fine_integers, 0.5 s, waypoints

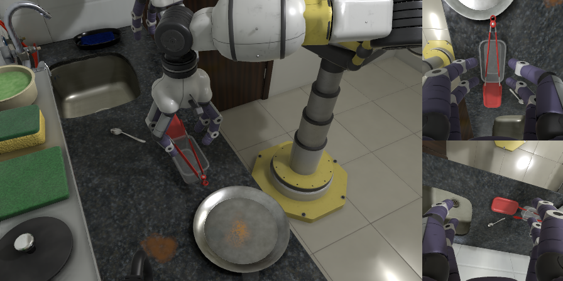R 715 -206 1108, 0 0 -100, -5 100 0, 202, tips 29 -117 235, 29 116 235, -29 116 235, -29 -116 235. L 835 68 970, 0 0 -100, 97 -23 0, 79, tips 29 53 235, 29 -52 235, -29 -52 235, -29 52 235. Camera 1198 647 1663, -43 -54 -72, -78 62 0
71468,-20563,110792,825,-31404,-5,20170,2948,-11659,23465,2948,11635,23473,-2948,11635,23472,-2948,-11635,23473,83523,6814,96992,-24619,-19513,23,7933,2948,5282,23477,2948,-5211,23479,-2948,-5211,23477,-2948,5238,23478

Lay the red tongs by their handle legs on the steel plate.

71472,-20561,110786,826,-31402,-3,20170,2948,-11659,23465,2948,11634,23473,-2948,11634,23473,-2948,-11634,23473,83347,6750,95358,-24630,-19506,19,6437,2948,4320,23482,2948,-4401,23472,-2948,-4401,23471,-2948,4434,23484
